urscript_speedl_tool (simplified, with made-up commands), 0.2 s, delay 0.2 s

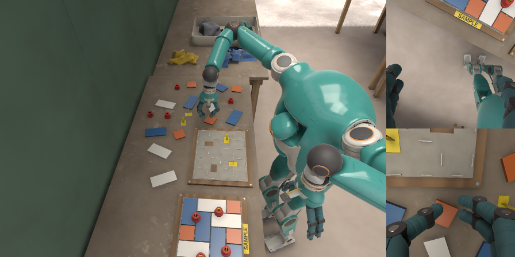R 26 905 961, -7 100 -7, -100 -7 1, 20, tips 0 -19 145, 12 18 146, -12 18 146. L 265 710 347, 0 100 0, -29 0 96, 126, tips 0 75 145, 12 -74 147, -12 -74 147. Base. Camera 995, -4 72 69, 100 5 0

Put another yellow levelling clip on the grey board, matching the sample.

right: speedl(in_tool([-0.093, 0.108, 0.005, -0.04, -0.08, 0.64]), a=5)
right: rq_move(215)
right: set_thumb([0.000, 0.000, 0.000])
right: set_index([0.000, 0.000, 0.000])
right: set_middle([0.000, 0.000, 0.000])
left: speedl(in_tool([0.000, 0.000, 0.000, 0.00, 0.00, 0.00]), a=5)
left: rq_move(0)
left: set_thumb([0.000, 0.000, 0.000])
left: set_index([0.000, 0.000, 0.000])
left: set_middle([0.000, 0.000, 0.000])
set_base([0.000, 0.000, 0.00])
